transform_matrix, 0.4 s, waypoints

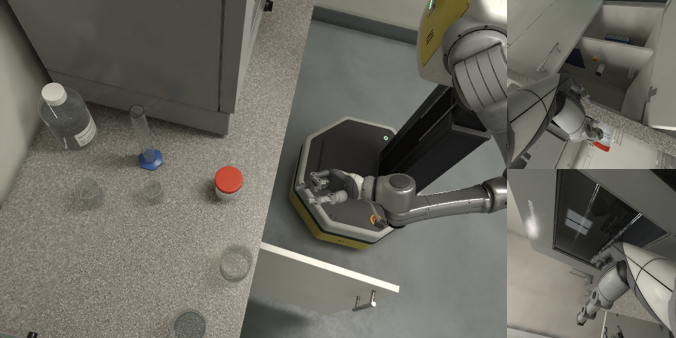R 416 37 728, -21 97 10, 97 22 -14, 104, tips 9 -10 133, 25 112 135, 7 113 135, -11 113 131. L 314 416 381, 88 47 3, -37 66 66, 39, tips 12 -13 134, 16 -88 135, 7 -47 81, -11 -43 71. Camera 459 842 1455, 0 -39 -92, -97 -22 10
right matrix: 0.157 0.965 -0.209 0.416 -0.068 0.222 0.973 0.037 0.985 -0.138 0.101 0.728; gripper: 0.104; thumb: 0.009 -0.010 0.133; index: 0.025 0.112 0.135; middle: 0.007 0.113 0.135; ring: -0.011 0.113 0.131
left matrix: -0.292 -0.368 0.883 0.314 0.590 0.657 0.469 0.416 -0.753 0.658 0.025 0.381; gripper: 0.039; thumb: 0.012 -0.013 0.134; index: 0.016 -0.088 0.135; middle: 0.007 -0.047 0.081; ring: -0.011 -0.043 0.071

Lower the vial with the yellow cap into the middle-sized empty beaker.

right matrix: 0.156 0.965 -0.209 0.416 -0.069 0.222 0.973 0.037 0.985 -0.137 0.101 0.728
left matrix: -0.389 -0.379 0.840 0.313 0.201 0.855 0.478 0.391 -0.899 0.355 -0.256 0.328; middle: 0.007 -0.047 0.080
